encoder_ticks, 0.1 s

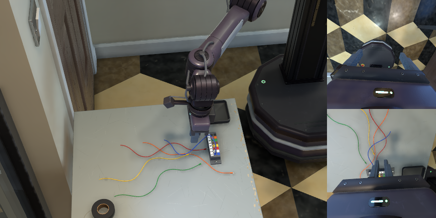R joints 73 38 3 14 -39 -86 92, 606 -607 817, 0 -11 -99, -100 0 0, 14. L joints 6 -6 -40 106 -1 -115 42, 373 -40 729, 0 0 -100, 0 -100 0, 110. Torso joints 598. Camera 1499 -744 2027, -64 4 -77, 9 100 -3
2881,2479,2081,2208,1604,1069,3095,14,2118,1980,1588,3259,2032,741,2527,110,598

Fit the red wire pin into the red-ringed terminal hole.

2857,2480,2081,2242,1549,1068,3145,14,2118,1980,1588,3259,2032,740,2527,110,598
